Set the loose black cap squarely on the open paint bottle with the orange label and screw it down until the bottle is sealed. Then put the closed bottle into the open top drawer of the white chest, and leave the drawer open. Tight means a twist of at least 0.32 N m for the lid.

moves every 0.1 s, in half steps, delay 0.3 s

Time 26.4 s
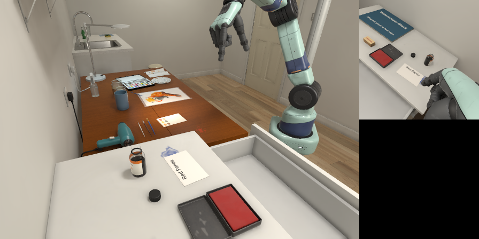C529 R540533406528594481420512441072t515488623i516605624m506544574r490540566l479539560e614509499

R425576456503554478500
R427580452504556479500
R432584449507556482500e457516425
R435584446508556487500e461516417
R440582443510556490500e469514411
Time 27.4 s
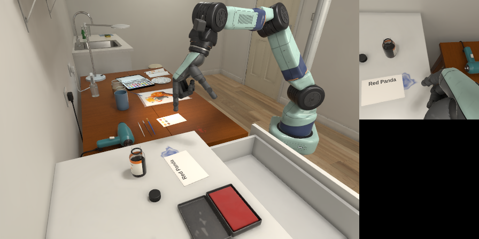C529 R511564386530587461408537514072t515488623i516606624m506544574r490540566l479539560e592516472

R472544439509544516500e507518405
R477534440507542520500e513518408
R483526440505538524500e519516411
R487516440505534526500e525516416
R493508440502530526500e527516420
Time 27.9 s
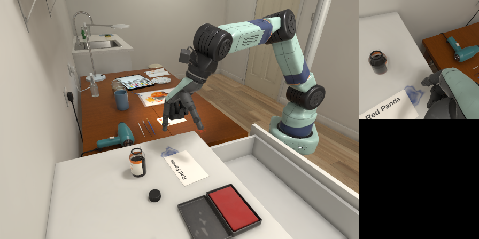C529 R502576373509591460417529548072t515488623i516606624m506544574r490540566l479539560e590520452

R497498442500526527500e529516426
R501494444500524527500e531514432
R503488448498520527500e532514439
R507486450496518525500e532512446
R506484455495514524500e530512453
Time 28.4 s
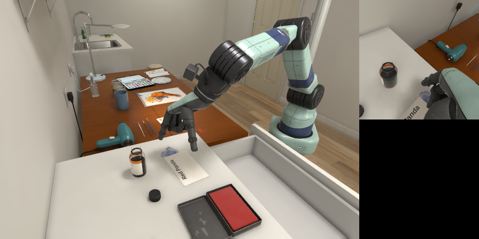C529 R499579360483591462427514566072t515488623i516606624m506544574r490540566l479539560e595524434

R509484458496512521500e527510460
R509484466496508518500e525508466
R508484471496506515500
R507488480498506511500
R505492486499504508500
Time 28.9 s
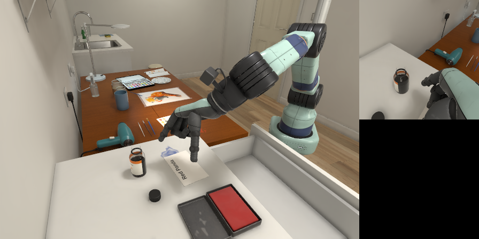C529 R499576351464586463433504574072t515488623i516606624m506544574r490540566l479539560e601527423

R504496492
hold
hold
hold
R496504498t500506502i500494502
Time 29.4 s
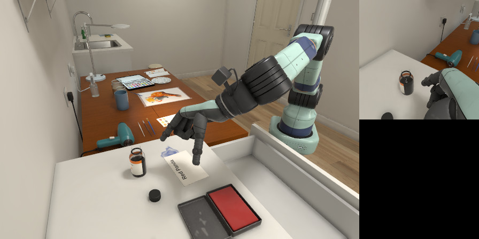C529 R500573347456582463436500576072t515488623i516606624m506544574r490540566l479539560e604528419

R494510495t500512501i500489501
R488518491i500488501
R486524488t500511500i500489500
R481530484t500511500i500488500
R478536481t500512500i500488500
R477538480t500512500i500489500
R477538480t500511500i500490500
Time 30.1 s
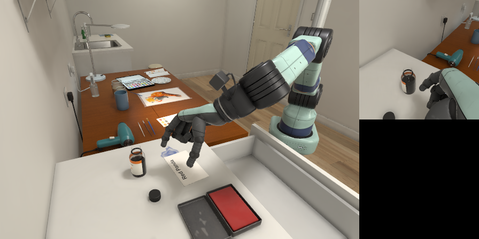C529 R499575346456582463436500576052t515500624i516592625m506544574r490540566l479539560e603530417

R479538478t500508500i500495500
R478538481t500502500i500496500
R480538480t500502500
R478536481t500502499i500495499l500500499
R480536480t501512498i501486497m500500497r500500497l500500498
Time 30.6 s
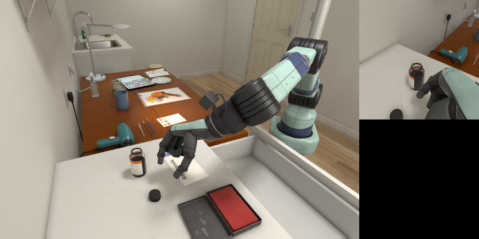C529 R495582342456582463436500577029t515516625i516576626m506544574r490540566l479539560e599537413

R480534483t500501500i499500500m501500500r500501500l501500500
R484530485m500500501r500500501l500500501
R486524488l500500501
R490520490i500503500
R491518492
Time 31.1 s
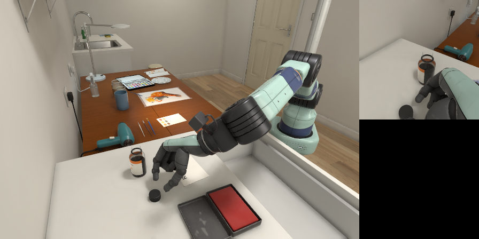C529 R490590338456582463436500576016t516524623i516566624m506544573r490540565l479539559e595546409

R492512493
R495510496
hold
R499502498
hold
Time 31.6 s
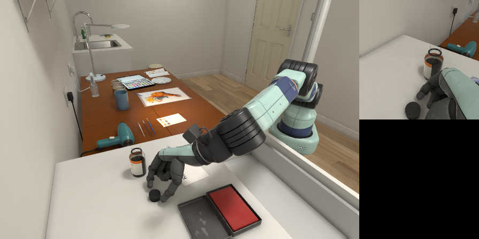C529 R487595335456582463436500576023t515520624i515574625m506544574r490540566l479539560e592552406

hold
hold
R496506501t500506500i500496500
R493510500
R493512500
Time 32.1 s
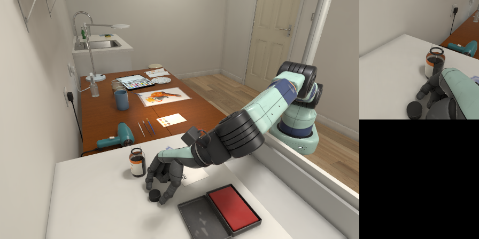C529 R487596335456582463436500576023t515520624i515574625m506544574r490540566l479539560e592553406

Rt500505500i500496500
hold
Rt499504500i499496500
Rt499505500i500496500
Rt499505500i500495500
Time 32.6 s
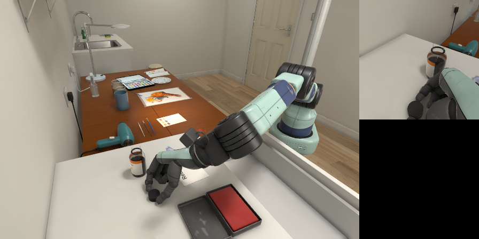C529 R486596335456582463435500576016t516525625i516570625m506544574r490540566l479539560e592554406

Rt499504499i500497499m500500499r500500499
Rt499508497i500493498m500500497r500500497l501500497
hold
R499504498t499509498i501492499m500500497r500500497
R499498498m500500497r500500497l500500497
R499488498
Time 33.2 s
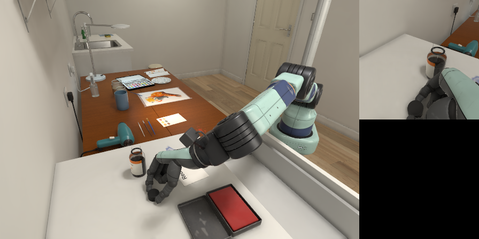C529 R486596335456582463435500576012t516528625i515567625m506544573r490540565l479539559e592554406

R500470500i501492498m500500497r500500497
R500446503500498500500t501505499i500494498m500500497r500501498l500501498
R498422507500494500500i500495499l500501499
R496404511500490500500r500502499
R490396517500486500500i501495499m500500501r500501500l500500501
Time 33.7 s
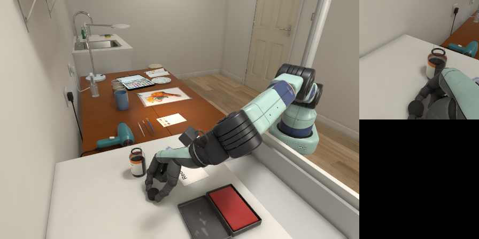C529 R486596335456582463436500576011t515529624i515567626m506544569r490540561l479539555e591555406

R490396523500480500500
R484414532500472500500
R483434540500464500500
R479464548499458498500
R477484552499454498500
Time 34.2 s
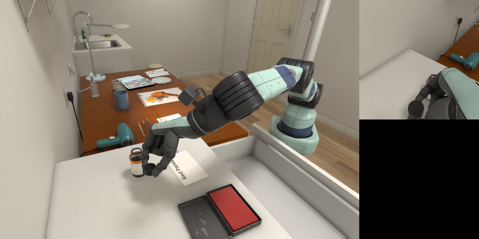C529 R485576337459582460430500571011t516529625i515567626m506544567r490541560l478540554e591550409

R475496556497452500500
R475502556498450501500i500494499e477450600
R475502556498450501500t501506498i500493498e467466600
R474504555500450500500t501507498i501492498m500500499l501501499
R472502556500450500500t501508498i501491498m500501498r500501499
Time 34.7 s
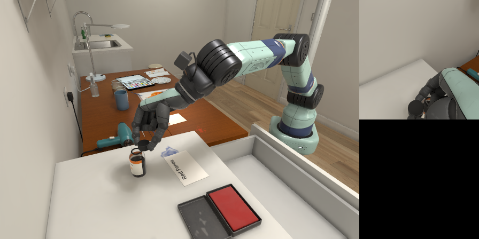C529 R481568345471582451414500551011t516529625i515567626m506544568r490541560l478540554e590533426

R472504556500448500500i501492498r500501498l500501498
R472502556498448501500m500501498
R472504553497450500500
R474502549497454500500
R478502544497458500500
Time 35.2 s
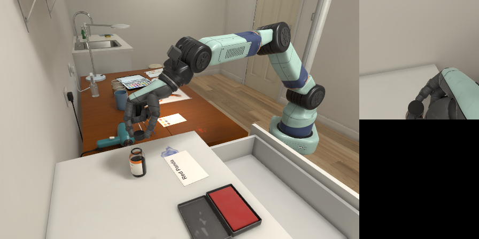C529 R476569358493582444401500513011t516529624i515567625m506544566r490542559l479541553e582529446

R481500534498468501500t501506499i501495499
R486502525498478501500t501505499m500499502r500500501l501499501
R492502513500488500500
Rt500505499m500499502r500499502l501499502
Rm500500502
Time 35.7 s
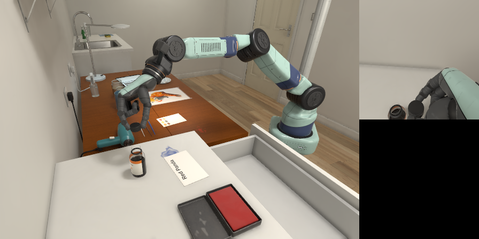C529 R472569367510582443402500482012t516529624i515567625m506545565r490542558l478541552e571538459

hold
hold
hold
R502500493
R505500484
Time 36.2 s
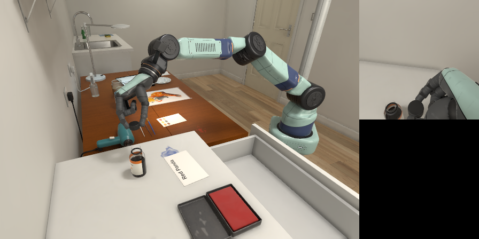C529 R471569369514582444403500475012t516529625i515567625m506544568r490541560l479540554e569540460

R506502468
R508504457
R509506448
R511506444
R510510453
R508512461
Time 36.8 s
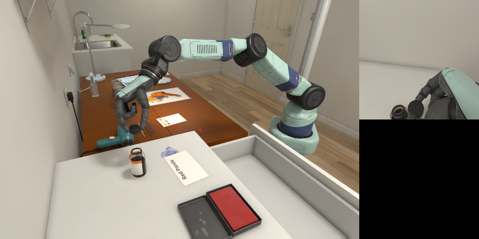C529 R472570364514582444403500475012t516529625i515567625m506544568r490541560l479540554e569541457

R505512476
R502512489
hold
R500504500
hold
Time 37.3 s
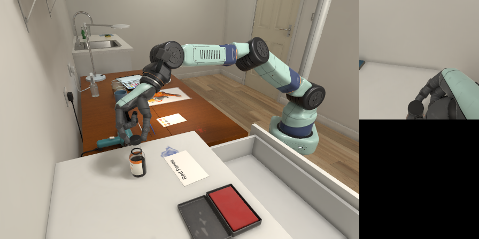C529 R474572356514582444403500475012t516529625i515567625m506544568r490541560l479540554e569543450

hold
R500502500
R500506500
R500510500
R500514500
R500514500
R500514500
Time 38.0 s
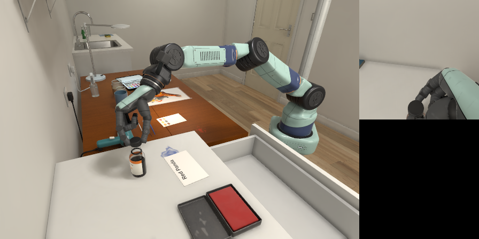C529 R474573356514582444403500475012t516529625i515567625m506544568r490541560l479540554e569544450

R500514500
R500514500
hold
Rt500507499
Ri500494499m500500499
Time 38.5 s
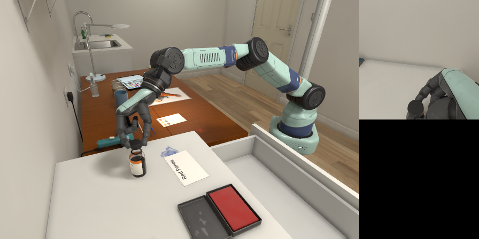C529 R474575355514582444403500475012t516528625i515566625m506544568r490541560l479540554e569544451

Rt500508498r499501499l500501499
Rt501509498i501493499m500500498
Rt501507499i501495499
R500508500t500502500i500498500m500500501r500499500l500499500
Rt500498500i500501500r501499501l500499501
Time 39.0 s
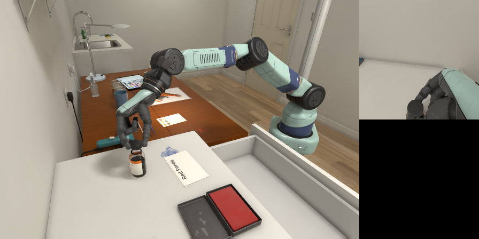C529 R474576355514582444403499475012t516528625i515566625m506544567r490542560l479540554e569543451

Rt500497500i500503500m500500501
R500504500502500499500t500495500i500505500
R500498500
R500492500t500496500i500501500m500500502r500500501l501500501
Rt499498500m500500504r500500502l501499502
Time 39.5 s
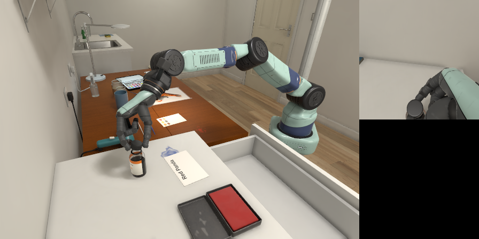C529 R474577356514582444403500475016t516525625i516569626m506544567r491541560l478540554e569544451

Ri500499500m500500505r499499504l501499504
Rt499500499m500500504r499499504
Rt499501499r500499503
Rm500500502r500500502l500500501
Rt500505500i500494500l500500501
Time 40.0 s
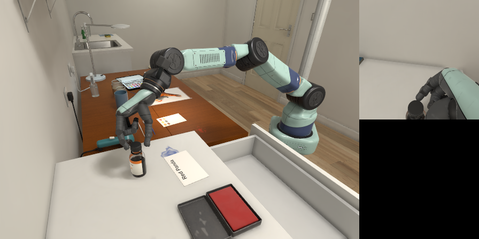C529 R474576356514582445403500475021t516521625i516571626m506544571r490541562l479539557e569544450

R499500498
R498500497t500504500i500494500
Rt500504500i500494500
R499502498t500508498i500491497
Rt502524492i504476491m500500497r500500498l500501498
Rt504538483i507464481r500500497l501500497
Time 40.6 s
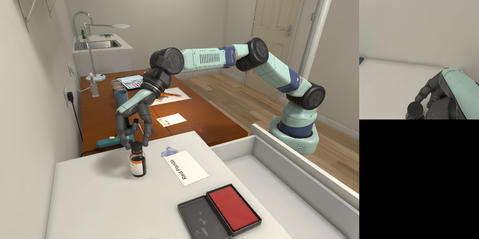C529 R474576355514582445403500475014t515526624i516566626m507544574r490540566l479539559e569544450

R500508500t505541480i508462479m500500497l501500497
R500514500500502500500i507460478m500500497r500500497l501500497
R503518500500516500500m500500497r500500497
R503518500502532499500t506539481m500500497l500500498
R506518501502542499500m500500497r500500497l500500498e539450486
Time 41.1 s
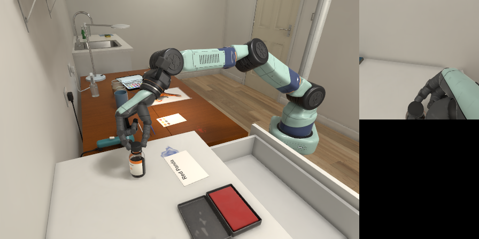C529 R473576355514582445403500475010t514529624i516564625m507544571r490540563l479539557e569544450

R504518499500548497500e544454472
R507518500502548499500t504539481m500500497r500501497l500501498
R506518498502550499500
R507518500503550498500m500500497l500501498
R506518498503550498500
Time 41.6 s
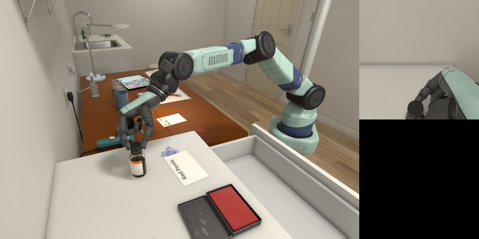C529 R473577355502582442400500495010t516529624i516564625m507544567r490540559l479539554e575537449

R506518498503550498500m500501498r500501499l500501499
R505518496503550498500
R505518496502550499500
R505518496500550497500r499501499l500501500
R505518496500550497500
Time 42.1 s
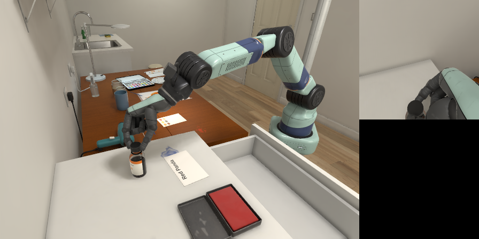C529 R474577355482581445405500530010t516529624i516564625m507544563r490541557l478541551e585531437

R505518496502550496500
R504518495503550498500
R504518495503548498500
R504514495502534499500
R502510496
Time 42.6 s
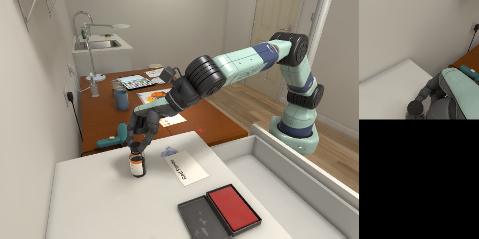C529 R474577355464581454421500562010t516529624i516564625m507545562r490542556l478542551e590535424

R502508499
R499508498500502497500
hold
hold
hold
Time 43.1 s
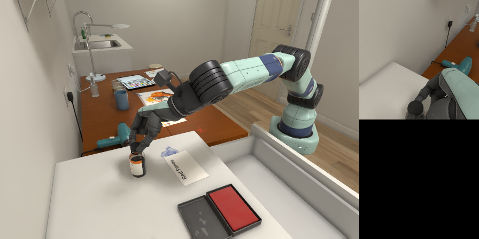C529 R474576355455581463437500577010t516529624i515564625m507545562r490542556l478542551e589543416

R500506500t503536483i507463480r500501500
R500504500t502529489i505469486r500501499
R500502500t501522493i504476491
Rt501518495i502480493
Rt501515496i501483495
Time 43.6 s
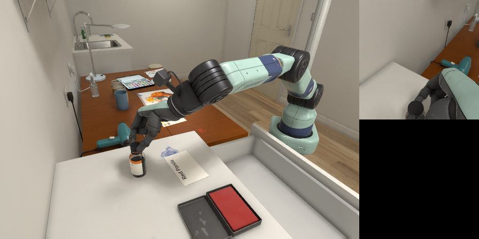C529 R474576355455582463437500578010t515529624i516564625m507545562r490542556l478542551e589544416

Rt501514496i501486495
R502500499t501512497i502487496
R500492500500498500500t501511497i501488496
R506478508500488500500t501510498i501489497
R512464519500476500500t501508498i501492498
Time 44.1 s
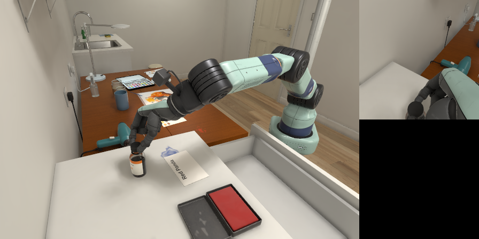C529 R474576355455582463437500578012t514528624i516564625m507545562r490543555l478542551e588544416

R525452536500454500500e535388591
R534452549499434498500
R540460557499416498500t501509498
R542472556500408500500
R540484553498406501500
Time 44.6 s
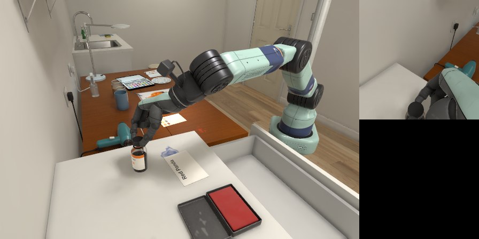C529 R476572357460582459428500570013t514527624i515564625m507545562r490543555l478542551e591535422

R536490551498404501500
R533494548498404501500
R532492549498404501500e422544646
R532490546496404501500
R530490547494404499500
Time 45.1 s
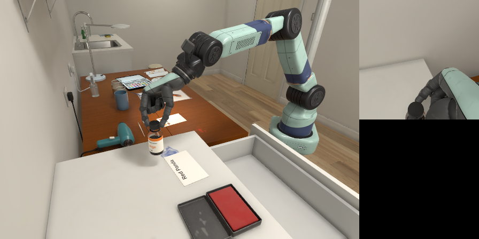C529 R485567368493583444401501513013t514527624i515564625m507545562r490543555l478542551e592518454

R532494546496402498500
R532500546497402500500
R534512545497404500500
R532524543497408500500
R529536536499420498500
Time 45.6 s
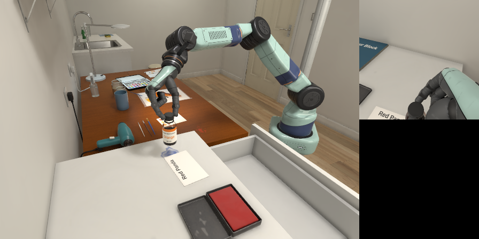C529 R494567377530583452415501447013t514527624i515564625m507545562r490543555l478542551e576530477

R526542528499436498500
R517540520499458498500
R508534511500476497500
R504524505
R501516502
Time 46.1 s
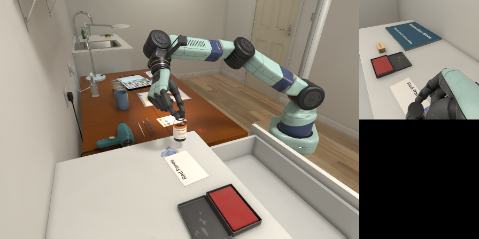C529 R501570386551583476458500409013t514527624i515564625m507545562r490543555l478542551e564548472

R500510500
Rt502509498
hold
hold
hold
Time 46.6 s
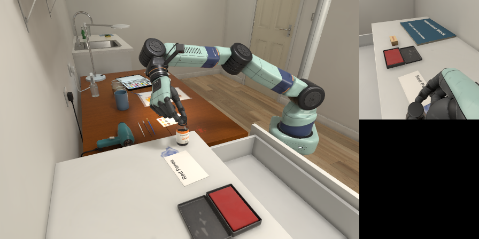C529 R503577388555582484471501404013t514527624i515564625m507545562r490543555l478542551e562552470

Rt502513497i502488497m500500501r500500501
Rt503526491i504476490m500500502r500499502l501499501
Rt505539482i507463481
Rt505541480i508461478m500500501
R500504500m500500499r500501499
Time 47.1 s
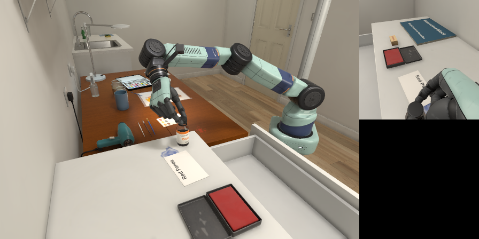C529 R503577388555582484471501404013t515527624i515564625m507545562r490543555l478542551e561552470

R500510500500502500500l500501499
R500512503500516500500i508460478
R501514504500532500500
R502514506500544500500
R504514505500548500500e541442584
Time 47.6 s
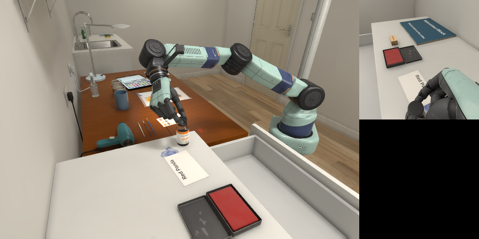C529 R503577388555582484471501404010t515529624i516564625m507545563r490543557l478541552e561552470

R504512505500550500500e545442574
R505512506502550499500
R505512506502550499500
R504512505503550500500
R504512505503550500500
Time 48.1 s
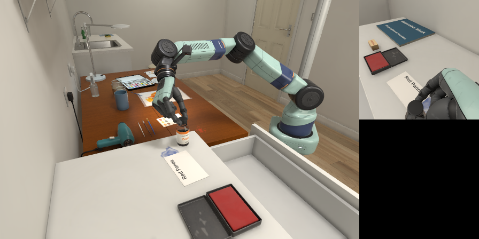C529 R503577388549582469446500416010t517529624i516564625m507545563r490543556l478542551e568542484

R505512504503550500500
R506514505502550499500
R505514504502548499500
R505514504502548499500
R506514501502548499500
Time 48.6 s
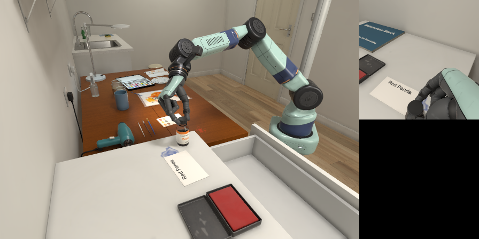C529 R503577388536582455422500437010t517529624i516564625m507545563r490543556l478542551e580529490

R508514501502550499500
R508516501502550499500
R508516501503550500500
R506516501502550499500
R507516500503550498500
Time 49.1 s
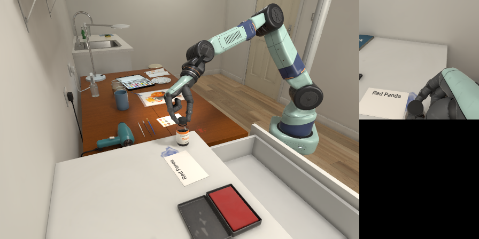C529 R503577389517581444404500472010t517529624i516564625m507545563r490543556l478542551e594516485

R507516500503550498500
R507516500503550498500t502539481
R507516500502550499500
R507516500502550499500e544494422
R506516498503550498500
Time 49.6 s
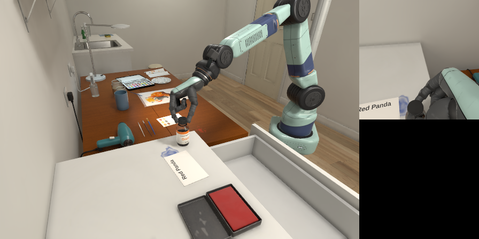C529 R504577389496581442400500507010t517529624i516564625m507545563r490543556l478542551e609506468

R506516498503550498500
R505516496503550498500
R505516496502550499500
R505516496502550499500
R505516496502550499500
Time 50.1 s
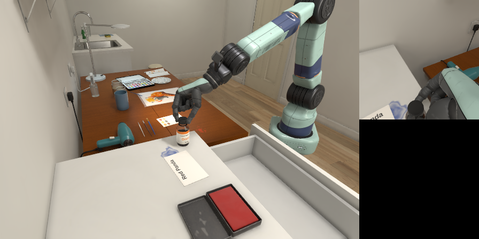C529 R504577389476581447409501541010t515529624i516564625m507545563r490543556l478542551e619505453

R504516495503550498500
R504516495503550498500
R504516495503550498500
R504516495502550499500
R502516493502550499500
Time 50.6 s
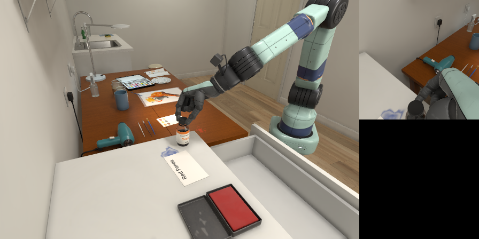C529 R504577389459581458429501570010t515529624i516564625m507545563r490543556l478542551e623507442

R501518494502550499500
R501518494500550497500
R501518494500550497500
R501516494500550497500
R500516493500548497500
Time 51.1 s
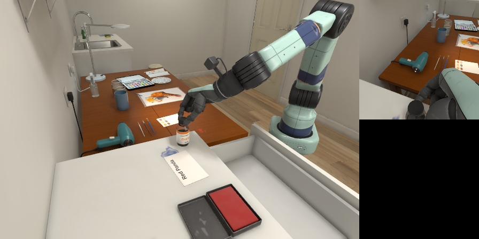C529 R505577388448581474455500589010t515529624i516564625m507545563r490543556l478542551e620513430

R500518493500548497500e453558450
R500518493502550499500e450562453
R500518493502550499500
R498518494500550497500
R498516494500550497500
